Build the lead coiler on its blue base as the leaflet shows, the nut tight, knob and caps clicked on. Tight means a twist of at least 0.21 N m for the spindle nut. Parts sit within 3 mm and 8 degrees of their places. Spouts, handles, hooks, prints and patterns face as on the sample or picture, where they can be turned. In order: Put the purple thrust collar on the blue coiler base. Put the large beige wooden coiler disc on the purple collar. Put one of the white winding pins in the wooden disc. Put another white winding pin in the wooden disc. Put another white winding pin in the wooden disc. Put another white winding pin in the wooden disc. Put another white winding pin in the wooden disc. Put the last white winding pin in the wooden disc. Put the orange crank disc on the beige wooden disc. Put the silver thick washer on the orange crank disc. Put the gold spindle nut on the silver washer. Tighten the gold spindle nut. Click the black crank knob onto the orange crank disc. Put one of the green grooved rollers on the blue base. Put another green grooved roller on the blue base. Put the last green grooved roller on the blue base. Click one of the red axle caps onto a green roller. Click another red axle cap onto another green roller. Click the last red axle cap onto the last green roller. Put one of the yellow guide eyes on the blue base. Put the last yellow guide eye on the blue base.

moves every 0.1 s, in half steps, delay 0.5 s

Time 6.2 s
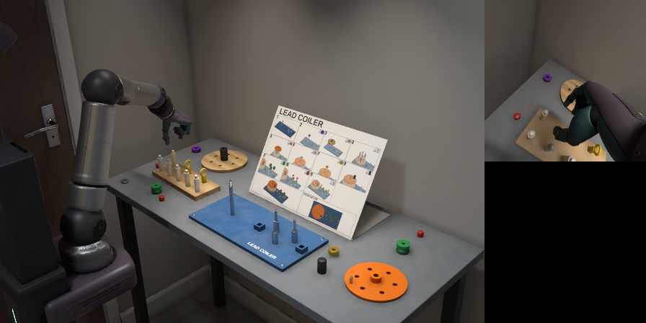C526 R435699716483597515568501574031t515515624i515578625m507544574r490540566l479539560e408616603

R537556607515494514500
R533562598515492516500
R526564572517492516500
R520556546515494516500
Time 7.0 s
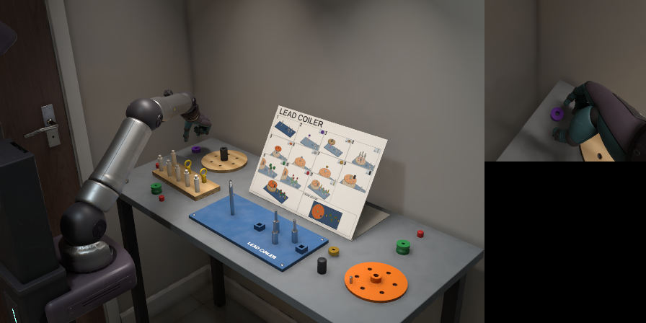C526 R445715751469592524562501578032t515515624i515579625m506544574r490540566l479539560e426649631

hold
hold
hold
R499496496
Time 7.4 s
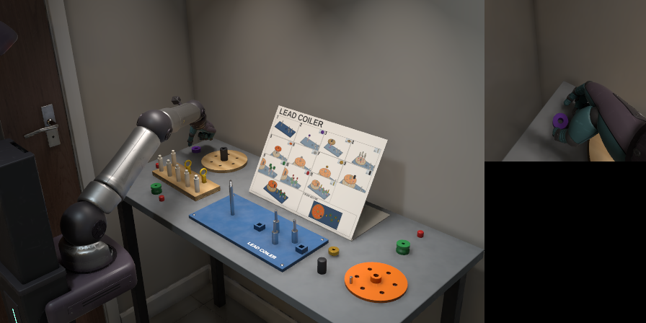C526 R446720754464589528561500579032t515515624i515579625m506544574r490540566l479539560e430654632

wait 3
R499498496
hold
hold
R500516498
R500534498t500506500i500495500
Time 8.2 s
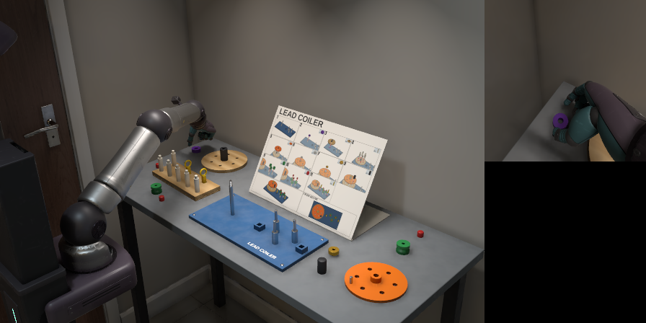C526 R446720754464589528561500579032t515515624i515579625m506544574r490540566l479539560e430654632

R499548498
R499544498
R499530496t500504500i500496500
Rt500504500i500496500
Ri500496500
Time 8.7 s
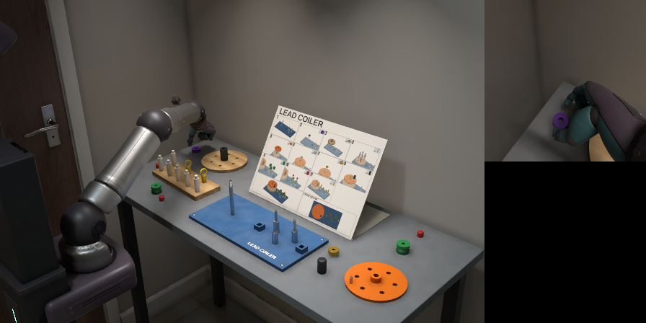C526 R446722754464589528561500579031t515515624i515578625m506544574r490540566l479539560e430655632

R500500498t500504500i500496500
Rt499505500i499496500
Rt500502500i500499500
Rt500507498i501494498m500500499r500500499l500500499
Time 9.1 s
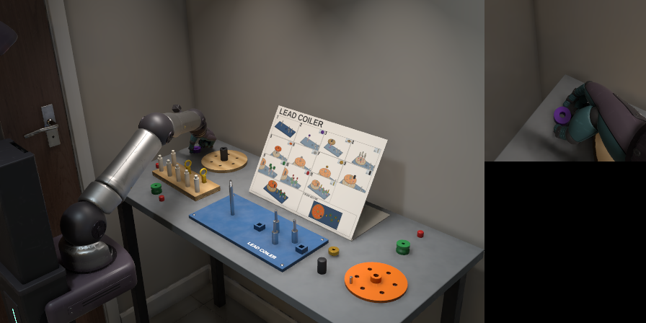C526 R446728754464589528561500579021t516522624i515572625m506543574r490540566l479539560e431657633

Rt500513497i502488497m500500497r500500497l500500497
Rt500515496i502487497
Rm500500497r500500497l501500497
Rm500500497r500500497l501501498
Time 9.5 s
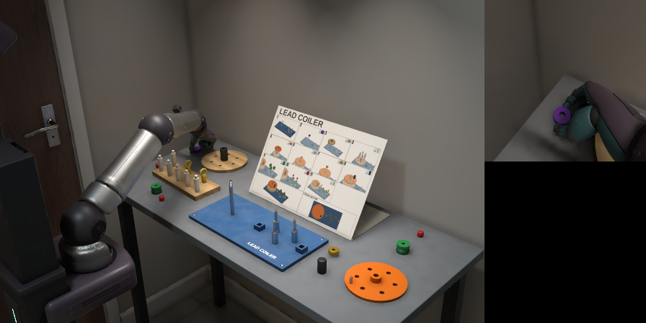C526 R446728754464589528561500579020t516522625i515571626m506543574r490540566l479539560e431657633

Rt499512498i500488498m500500497l501501498
R499490498t500513497i501487497m500500497r500500497l500500498
R499474496m500500497l500500498
R505458479t500511497i501489497m500500497r500501497l500500498
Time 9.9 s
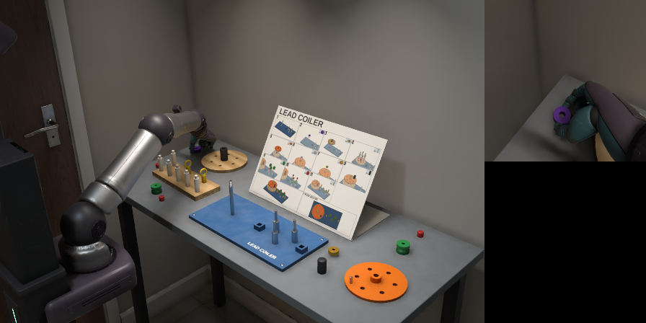C526 R446728754464589528561500579018t516524624i516570625m506544571r490540563l479539556e431657633

R512444449t500507499i500493499m500500497r500501497l500501498
R521444417t500505499i500495499m500501498r500501498
R527446391r500501499l500501499
R531452378
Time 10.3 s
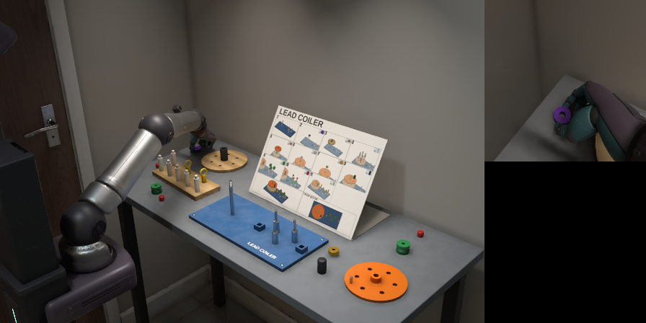C526 R446727754464589527561500579018t516524624i516570625m506544567r490540560l479540554e431657633

R532456372500498500500t500508499i501493499r500501500
R532460370t500509498i501492498
R532462370t500511498i501490498m500500499r499501499
R533462368t501512497i502488497
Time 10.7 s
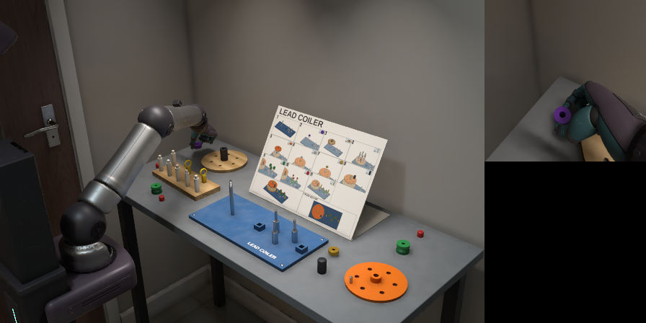C526 R449719743464589528562500579019t516523624i515570625m506544564r490541557l478541552e433645623

R532462370t501513497i502487497l500501499e521456384
R533464368t501514497r500501499
R532466370
R535464368
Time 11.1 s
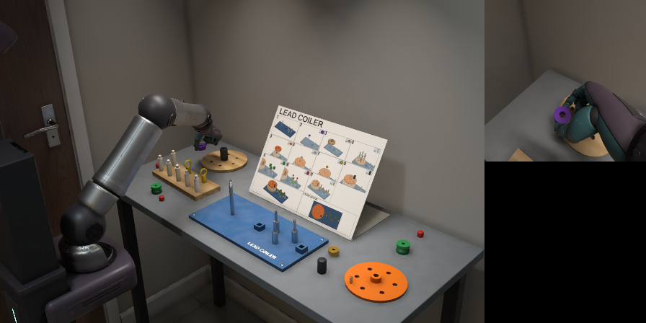C526 R456711720465589528561499579018t515524624i515570625m506545564r490542557l478541552e438632605

R534464370m500501499
R534464370
R534466370
R534466370
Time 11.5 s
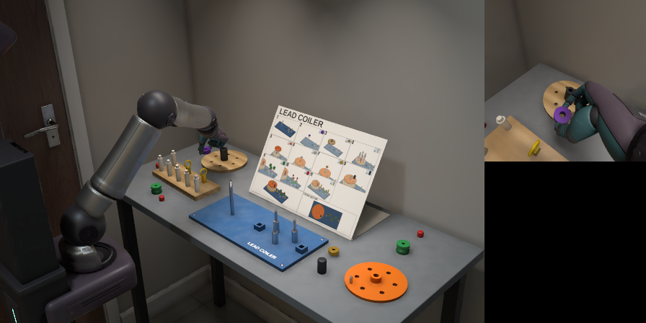C526 R461706701465589528561499579018t515524624i515570625m506544563r490543556l478542551e440625586

R536466371
R536464371
R538464371
R538466371e469506403
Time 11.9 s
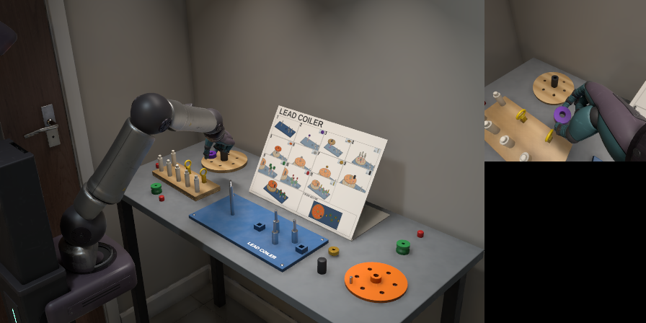C526 R467700680465589528561499579018t515524624i515570625m506545562r490543556l478542551e439620567

R538468371e470510409
R538474371e471512413
R538480373e471512423
R531498394e482516438
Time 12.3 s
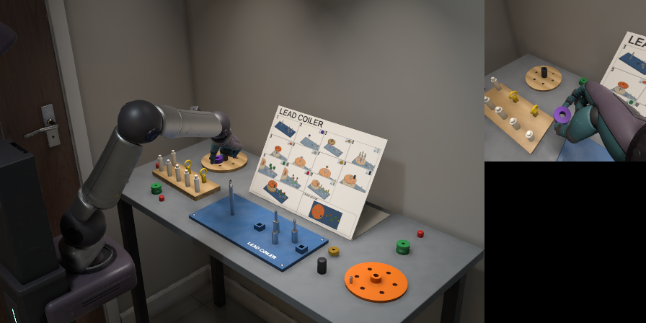C526 R473695659465589528561499579018t515524624i515570625m506545562r490543556l478542551e434619550

R520518431e495518458
R508528465t500509498i501491498e507516477
Rt500505499i500495499e508508492
R501510496m500499501r500500501l501499501
